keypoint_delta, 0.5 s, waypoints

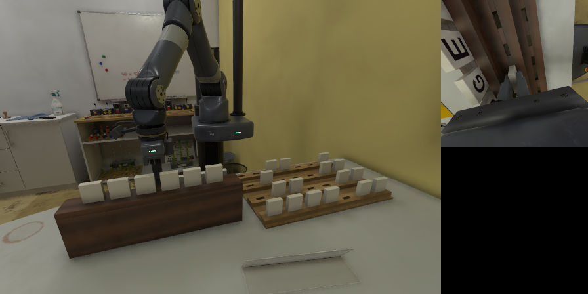R -167 250 458, 0 100 0, -27 0 96, 12. Base. Camera 359, -1 32 95, 100 3 0

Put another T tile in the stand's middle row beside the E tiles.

R500506500504499486496499515 B500500500
